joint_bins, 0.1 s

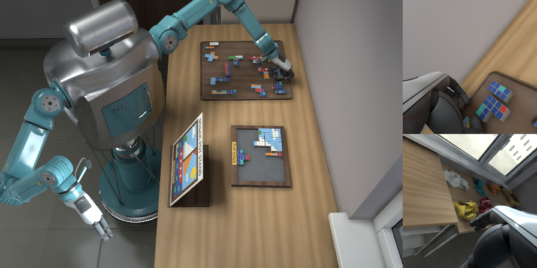R joints 47 56 -13 124 56 -101 36, 474 -329 230, 0 0 -100, 100 0 0, 96, tips 15 -12 123, 21 106 124, 4 106 125. L joints 26 107 -69 89 67 -9 56, 324 695 37, 1 0 -100, -81 -59 0, 17, tips 17 -24 107, 17 -69 108, 7 -44 74. Torso joints 289. Base. Camera 1015 -354 1299, -45 36 -82, 65 76 -2

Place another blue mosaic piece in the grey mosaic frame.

128 128 128 128 128 128 128 255 128 128 128 128 128 128 128 128 128 133 126 120 123 123 125 141 44 128 128 128 128 128 128 128 128 128 128 128 128 128
